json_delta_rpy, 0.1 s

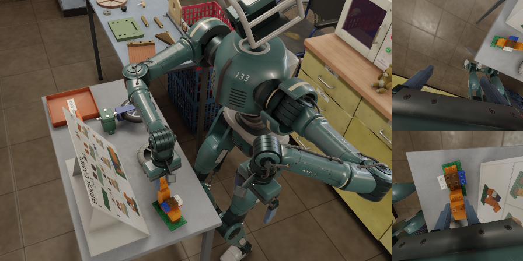R 434 91 125, 0 0 -100, 100 -1 0, 30. L 322 372 278, 0 0 -100, 0 -100 0, 110. Base. Camera 811 729 1129, -43 -55 -71, -82 57 5

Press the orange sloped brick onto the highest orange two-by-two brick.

{"right": {"position": {"x": -0.1, "y": -0.4, "z": -3.5}, "grip": 0.18}}
